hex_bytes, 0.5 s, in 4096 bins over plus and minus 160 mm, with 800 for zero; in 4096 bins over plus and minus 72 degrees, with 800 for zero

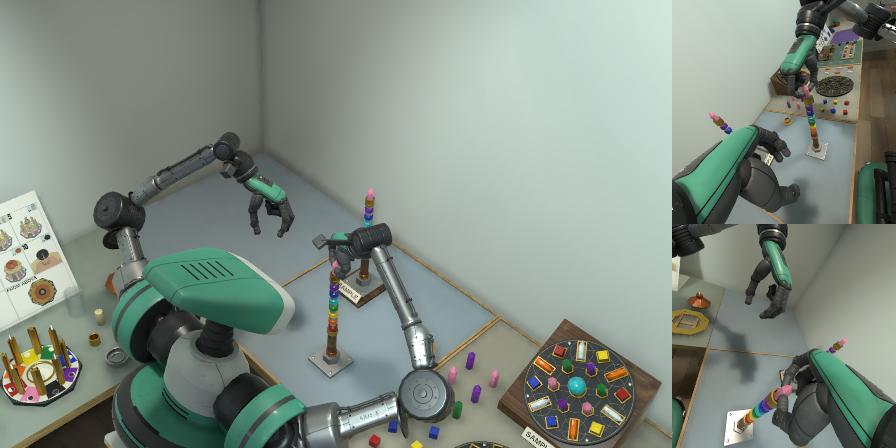R 42 1182 1248, -15 99 1, -21 -4 98, 3, tips 18 34 106, 20 58 108, 6 45 63, -10 43 57, -22 41 52. L -117 1170 1369, -2 95 -31, -100 -1 5, 39, tips 15 -20 125, 24 -74 125, 6 -74 126, -10 -40 66, -21 -39 59. Base. Camera 2257, 2 64 77, 100 -4 0

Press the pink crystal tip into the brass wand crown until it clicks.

7F27FD868800800800FFF8128127FD8097EC7F08008008008008008007FC80D7F380080080080080080096F800800800800800800800800800800800800800800800800800800
